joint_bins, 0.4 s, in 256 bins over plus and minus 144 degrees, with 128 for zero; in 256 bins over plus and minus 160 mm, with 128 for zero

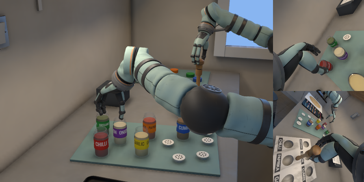R joints 100 61 -53 55 155 -114 -20, 623 -256 197, 1 0 -100, 15 99 1, 34, tips 12 16 105, 20 63 105, 6 63 106. L joints 107 63 -79 76 101 -76 62, 697 240 138, 0 0 -100, -100 0 0, 55, tips 12 -5 104, 20 -73 106, 5 -73 105. Torso joints 157. Base. Camera 162 933 530, 51 -79 -35, -84 -54 -1

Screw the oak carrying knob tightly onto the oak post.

127 140 123 153 101 154 166 54 129 135 127 128 127 127 128 126 127 128 128 128 128 128 128 128 174 128 128 128 128 128 128 128 128 128 128 128 128 128
